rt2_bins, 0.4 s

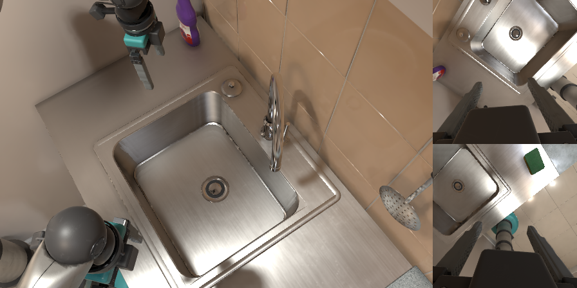R 399 29 374, 0 0 -100, 0 -100 0, 80. L 322 444 350, 0 0 -100, 0 -100 0, 80. Camera 619 -32 1073, -16 40 -90, 97 21 -7

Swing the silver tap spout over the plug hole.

0 128 128 101 128 128 128 0 128 128 101 128 128 128 0
